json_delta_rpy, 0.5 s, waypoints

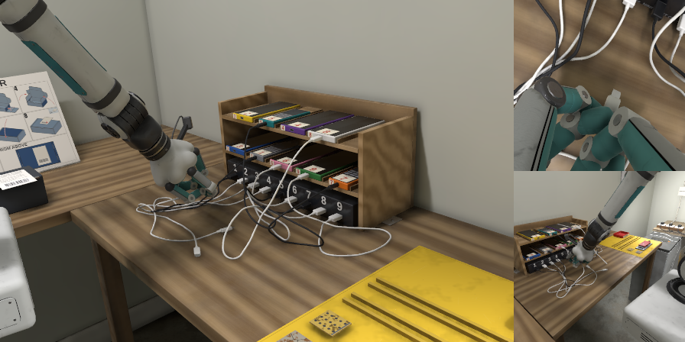R 534 129 59, 59 9 -80, -28 -91 -31, 11, tips 0 -8 133, -21 7 90, 11 15 131, 15 1 115, 10 -9 116. Base. Camera 165 -793 459, 45 83 -34, 86 -50 -7

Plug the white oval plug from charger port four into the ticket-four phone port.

{"arm": {"position": {"x": -13.4, "y": -60.4, "z": -26.7}, "rotation": {"roll": -3.2, "pitch": 7.1, "yaw": -33.0}, "grip": 0.00, "thumb": {"thumb_x": 0.0, "thumb_y": 5.2, "thumb_z": -4.7}, "index": {"index_x": 1.3, "index_y": -0.7, "index_z": 3.0}, "middle": {"middle_x": -2.2, "middle_y": -3.1, "middle_z": -2.3}, "ring": {"ring_x": -0.5, "ring_y": -6.7, "ring_z": -4.5}, "little": {"little_x": 2.2, "little_y": 4.7, "little_z": -5.0}}}
